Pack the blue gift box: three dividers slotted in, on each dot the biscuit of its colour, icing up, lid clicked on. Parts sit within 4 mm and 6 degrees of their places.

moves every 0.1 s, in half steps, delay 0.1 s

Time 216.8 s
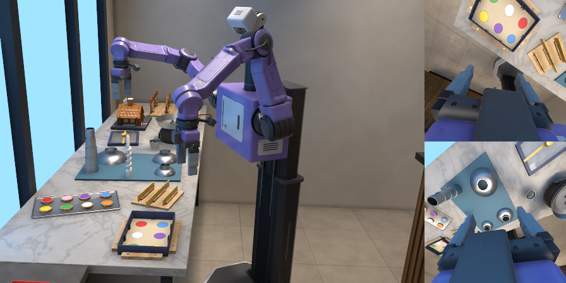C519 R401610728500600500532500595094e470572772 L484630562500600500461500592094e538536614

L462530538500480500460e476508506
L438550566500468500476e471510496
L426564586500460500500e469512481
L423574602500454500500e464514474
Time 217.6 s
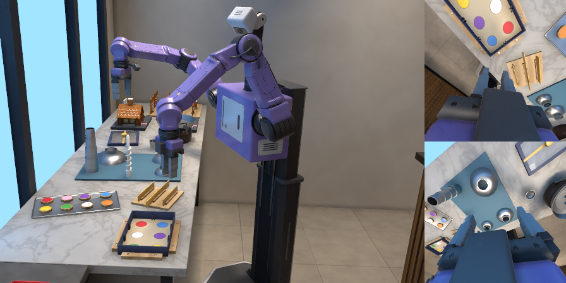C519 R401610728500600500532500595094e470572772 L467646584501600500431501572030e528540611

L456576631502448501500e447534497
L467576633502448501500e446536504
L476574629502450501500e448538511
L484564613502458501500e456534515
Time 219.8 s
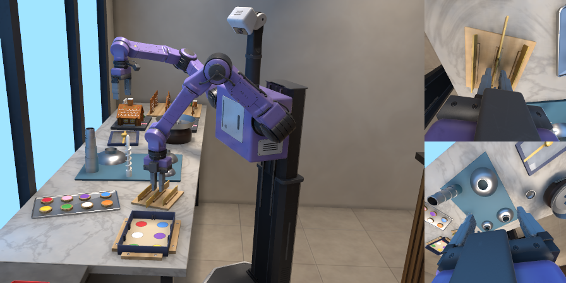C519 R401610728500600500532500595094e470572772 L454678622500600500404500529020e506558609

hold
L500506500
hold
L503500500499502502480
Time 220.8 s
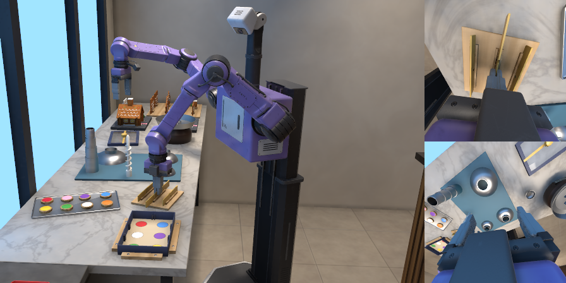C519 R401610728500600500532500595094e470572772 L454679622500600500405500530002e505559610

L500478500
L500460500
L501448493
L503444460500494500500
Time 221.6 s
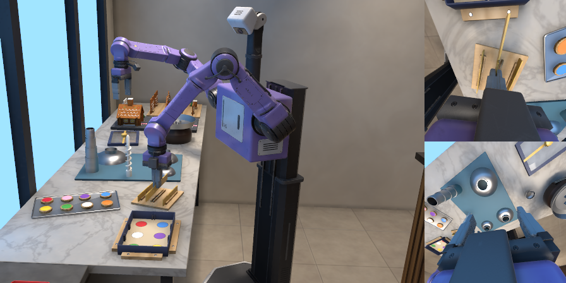C519 R401610728500600500532500595094e470572772 L455668609500600500403500524002e512552604

L507496329500480500500e522508410
L509496331498480499500e521514415
L510496329498480499500
L507496329497480500500
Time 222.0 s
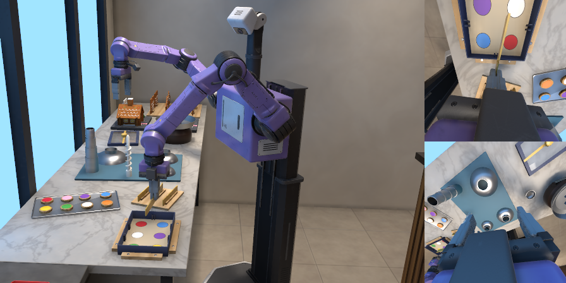C519 R401610728500600500532500595094e470572772 L456667578500600501401500512002e516554585

L507500335500482500500
L507512366504486501500
L506526407508490499500
L503526450507494501500
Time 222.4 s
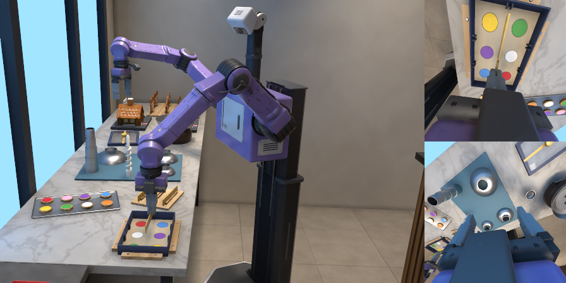C519 R401610728500600500532500595094e470572772 L457668555500600503400500503002e518559573

hold
L500504494
hold
hold
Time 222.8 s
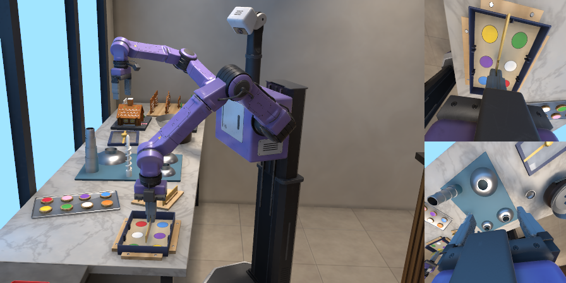C519 R401610728500600500532500595094e470572772 L457670552500600505400500502002e518562571

hold
hold
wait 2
L497500500
L493500502
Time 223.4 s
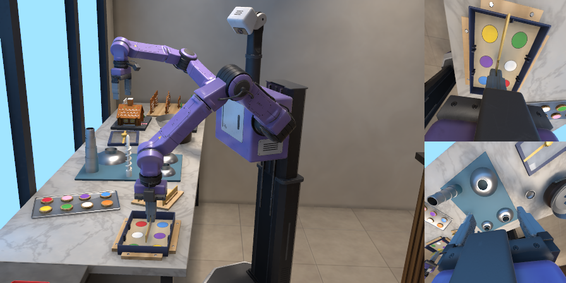C519 R401610728500600500532500595094e470572772 L457670552500600505400500502002e518562571

L489500504
L486500507
L488500508
L492506506
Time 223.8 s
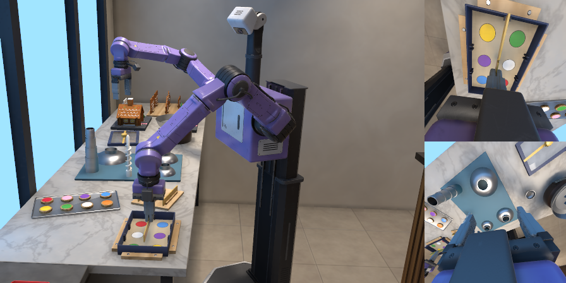C519 R401610728500600500532500595094e470572772 L455670553500600505400500502002e517562572

L496510502
L500514500
L500514497
L501512496
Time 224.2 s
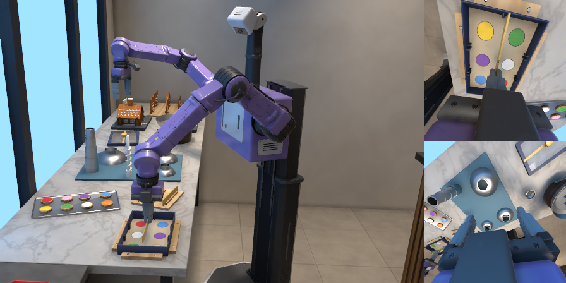C519 R401610728500600500532500595094e470572772 L455672553500600505400500502002e516563572

L501510493
L500508494498500499500
L500508497496500499500
L500508500493500499500
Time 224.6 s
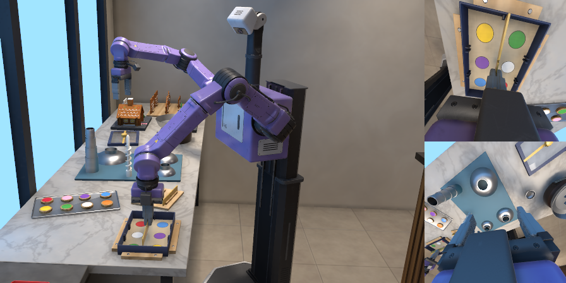C519 R401610728500600500532500595094e470572772 L455674552500600504400500502002e515565571

L502510501492500501500
L500510503
L500512503
L502514501
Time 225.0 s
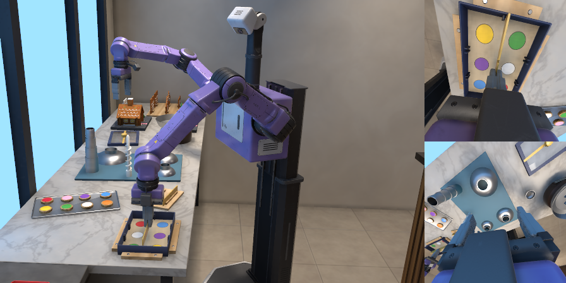C519 R401610728500600500532500595094e470572772 L455675553500600500400500502002e514564573

L500516500
L500516500
L500514500
L500514500
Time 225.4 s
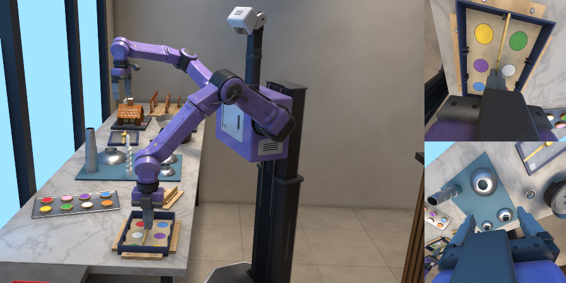C519 R401610728500600500532500595094e470572772 L455678553500600500400500502002e513565573

L500514500
L500514500
L500512500
L500510500
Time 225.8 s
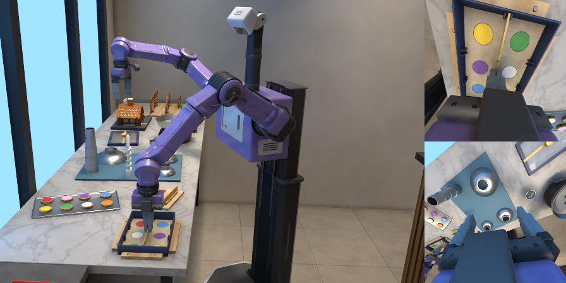C519 R401610728500600500532500595094e470572772 L455680553500600500400500502002e512567573

hold
L500504500
hold
hold
L500502500500500500512
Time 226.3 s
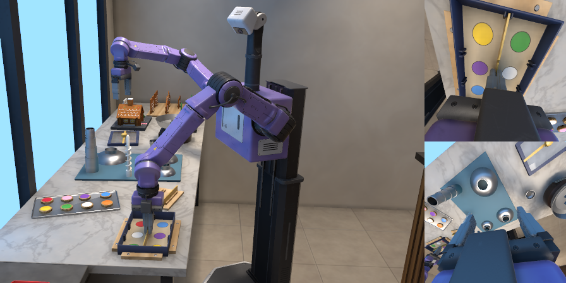C519 R401610728500600500532500595094e470572772 L455681553500600500400500502002e511568573

hold
hold
hold
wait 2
L501486498
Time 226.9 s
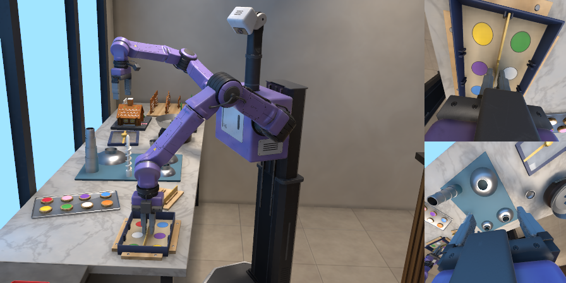C519 R401610728500600500532500595094e470572772 L455681553500600500400500502014e511568573

L501472498e514484499
L500452500e521474500
L503442508
L507440541500506500500
